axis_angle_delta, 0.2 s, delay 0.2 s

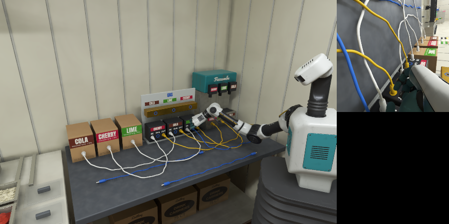R 619 -471 89, 51 -44 -74, 52 84 -14, 13, tips 17 28 107, 17 68 108, 7 44 74, -10 40 66, -22 39 60. Base. Camera 281 941 753, 33 -88 -35, -94 -35 0

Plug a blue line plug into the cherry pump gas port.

position: 0.8 5.4 0.4; rotation: 0.14 0.40 0.91 9.3; gripper: 1.2; thumb: 0.0 -0.1 0.0; index: 0.1 -0.2 0.0; middle: 0.0 0.0 0.0; ring: 0.0 0.0 0.0; little: 0.0 0.0 0.0
base: 0.0 0.0 0.0
